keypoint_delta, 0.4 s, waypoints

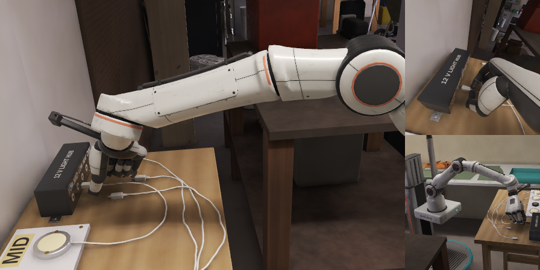R -277 481 777, -41 91 2, 6 1 100, 0, tips 24 52 155, 26 77 157, 9 64 89, -14 61 80, -31 60 72. Camera 503, -3 42 91, 100 6 0

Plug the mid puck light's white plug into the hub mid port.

R489498499500500499500500499t501507497i502492496m500500500r500500500l501499500
